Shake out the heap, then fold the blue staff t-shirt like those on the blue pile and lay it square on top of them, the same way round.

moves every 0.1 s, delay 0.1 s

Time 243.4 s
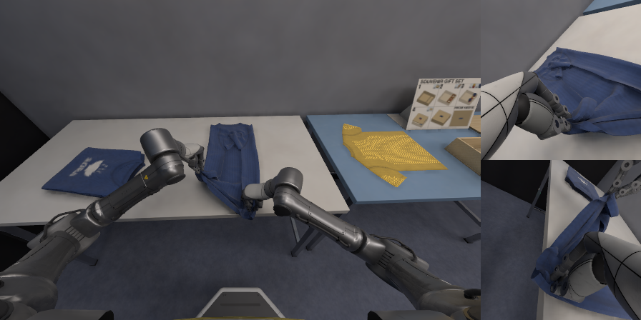C547 R509659332500600500407500536000t517539635i525554636m506557636r489559632e600631274 L458626356500600500468500405000t517459635i526446636m508449635r489449631e385617288 E500546

Rt501508498i498496499m500496498r500494500 Lt506458478
Rt503524491i496489495m499492495 Lt506458478
Rt505537483i494482491m499488493 Lt506458478
Rt506541478i494481490m499486492 Lt506458478
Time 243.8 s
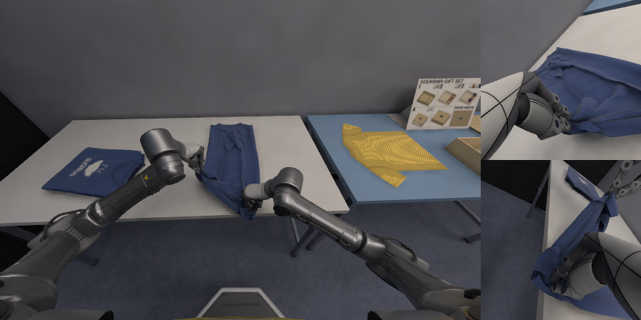C547 R509659332500600500407500536000t517542635i524549634m507555636r489552632e601631274 L458626356500600500468500405000t517459635i526446636m508449635r489449631e385617288 E500546

R500501499t505539479m499491495 Lt506458478
Rt505537480 Lt506458478
Rt505535480 Lt506458478
Rt505535480m499496498 Lt506458478
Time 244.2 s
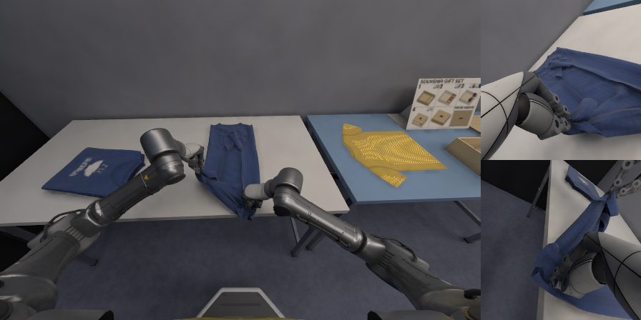C547 R509660332500600500407500536000t518547634i526552635m506545631r489552632e600631274 L458626356500600500468500405000t517459635i526446636m508449635r489449631e385617288 E500546

R500501499t505536480 Lt506458478
Rt505535480 Lt506458478
Rt505535480 Lt506458478
R500502499t505536480 Lt506458478
Rt505536480 Lt506458478
Rt505536480 Lt506458478
Rt505536480 Lt506458478
Rt505536480 Lt506458478
R500498499t505536480 Lt506458478
R501496500500501500500t505536480 Lt506458478
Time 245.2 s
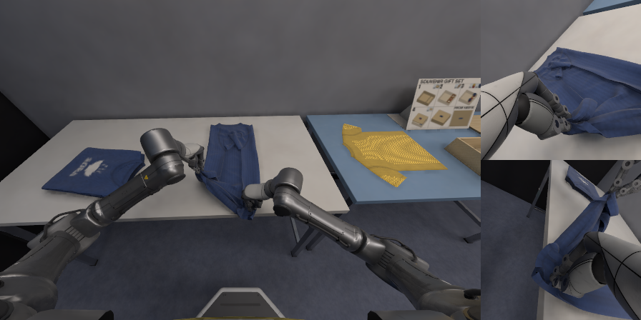C547 R509660332500600500407500536000t518547634i526552635m507545632r489552632e600631274 L458626356500600500468500405000t517459635i526446636m508449635r489449631e385617288 E500546

R502493501500502501500t505535480 Lt506458478
R502491501500502501500t504535480 Lt506458478
R502490501500502500500t504535480 Lt506458478
R502490501500502500500t504535480 Lt506458478
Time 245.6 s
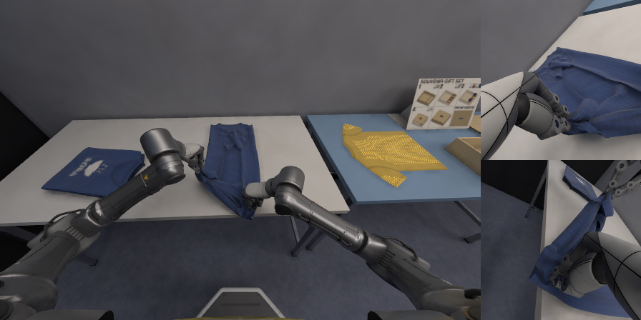C548 R510658332500600500407500537000t518548634i526553635m507545632r489551632e601631274 L458626356500600500468500405000t517459635i526446636m508449635r489449631e385617288 E500546

R502490502500502500500t504535480 Lt506458478
R502489502501502500500t504535480 Lt506458478
R502491501501502500500t504535480 Lt506458478
R501495500t504535480 Lt506458478
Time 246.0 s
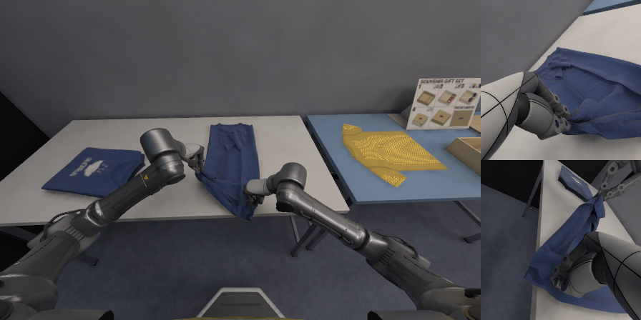C548 R511653333500600500409500541000t518548634i526553635m507545632r489551632e601630276 L458626356500600500468500405000t517459635i526446636m508449635r489449631e385617288 E500546

Rt499497501i499502500m500510503r500504499 Lt506458478
R500499499 Lt506458478
Rr500504500 Lt506458478
Rt503513494i497490496m500503502 Lt506458478
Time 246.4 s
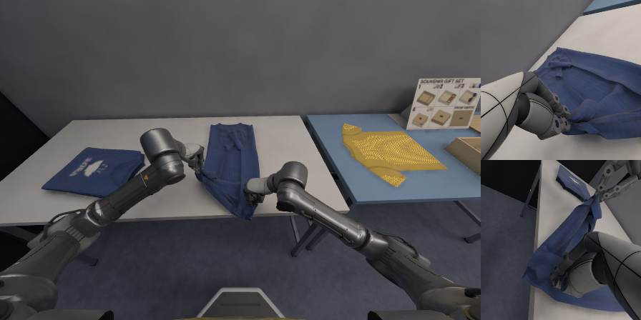C548 R511652333500600500409500541000t518547634i526556636m506548632r489554631e601630276 L458626356500600500468500405000t517459635i526446636m508449635r489449631e385617288 E500546

Rt502511495i497491496 Lt506458478
Rt501504498i498495498m500505503 Lt506458478
Rt500498500i499497499m500506503 Lt506458478
R500499498500498501500t499492501i500503501m500512504r500505501 Lt506458478
R500500498501496503500t497481501i502514501m500517503r500516501 Lt506458478
R500500498501495504500t495472501i502522501m500528504r500521501 Lt506458478
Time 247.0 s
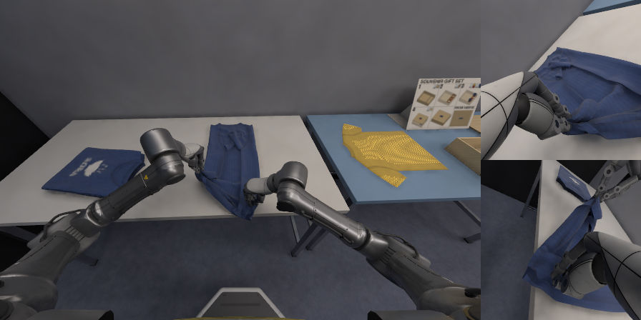C548 R511652333500600500409499541000t518548633i526557636m506549632r489555631e602630276 L458626356500600500468500405000t517459635i526446636m508449635r489449631e385617288 E500546

R500500497501495504500i500521499m500518500r500516500 Lt506458478
R499500497501495504500i498513499m500516500r500510499 Lt506458478
R499500497501494505500r500507499 Lt506458478
R499500497501494505500t500499500 Lt506458478
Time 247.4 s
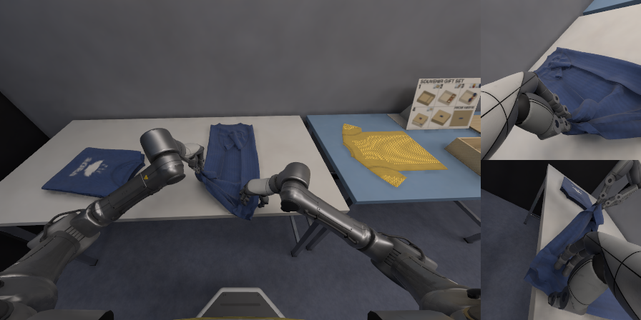C548 R510653333494600502406493534042t514521634i526580636m506577635r489577632e604629275 L458626356500600500468500405000t517459635i526446636m508449635r489449631e384617288 E500546

R500500497502495504500m500501500 Lt506458478
R500500497502495504500 Lt506458478
R499500497501495504500t500501500i500499499m501499500 Lt506458478
R500503497 Lt506458478
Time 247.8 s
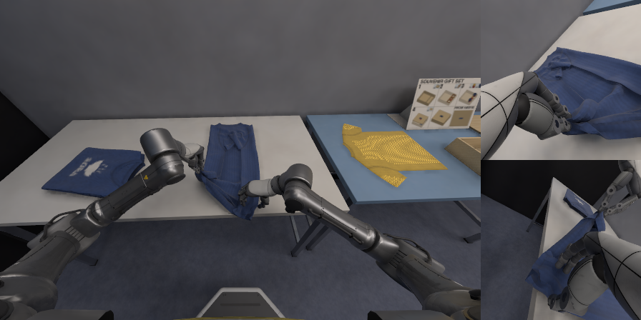C548 R510653332487599503404487525046t514520634i525582636m506582636r489582632e606628273 L458626356500600500468500405000t517459635i526446636m508449635r489449631e385617288 E500546

R500506498500498501500 Lt506458478
R500508498 Lt506458478
R499509499 Lt506458478
R499509499 Lt506458478
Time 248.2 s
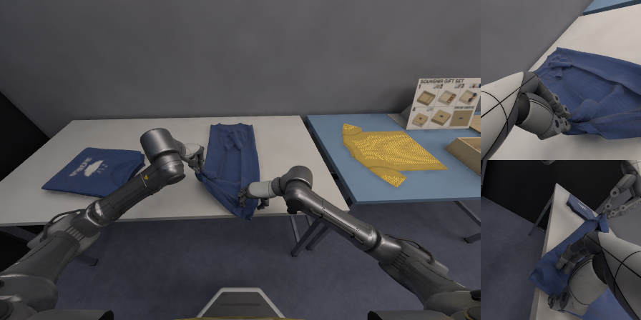C548 R509655331485599503404484522044t514520634i525581635m507581635r489582632e607628272 L458626356500600500468500405000t517459635i526446636m508449635r489449631e385617288 E500546

R500508498 Lt506458478
R500505498 Lt506458478
Lt506458478
Lt506458478
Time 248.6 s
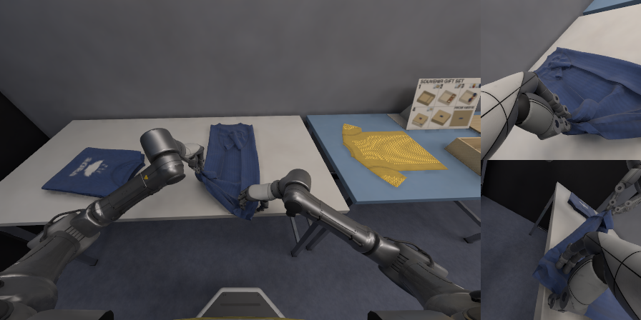C548 R509658331485599503404484522044t514520634i525581635m507581635r489582632e607629271 L458626356500600500468500405000t517459635i526446636m508449635r489449631e385617288 E500546

Lt506458478
Lt506458478
Lt506458478
R500500499 Lt506458478
R500501499 Lt506458478
Lt506458478
Lt506458478
